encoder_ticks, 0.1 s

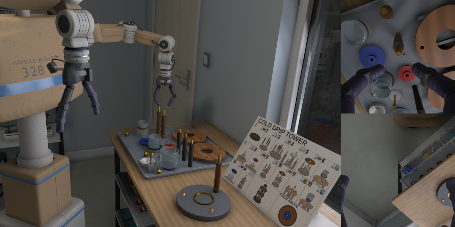R joints 123 23 -102 104 -84 30 79, 365 -182 398, 0 0 -100, 0 100 0, 126, tips 0 -74 146, 0 74 147. L joints 101 86 -114 80 -78 3 -66, 260 626 202, 0 0 -100, 87 50 0, 35, tips 0 26 146, 0 -26 146. Torso joints 659. Base. Camera 866 -812 687, -35 88 -33, 92 38 5
3449,2307,884,3228,1095,2385,2951,126,0,-74,146,0,74,147,3203,3023,754,2957,1162,2081,1297,35,0,26,146,0,-26,146,659,0,0,2048

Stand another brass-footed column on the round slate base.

3448,2308,883,3226,1096,2385,2948,126,0,-74,146,0,74,147,3203,3021,754,2957,1161,2080,1299,35,0,26,146,0,-26,146,659,-13,13,2048
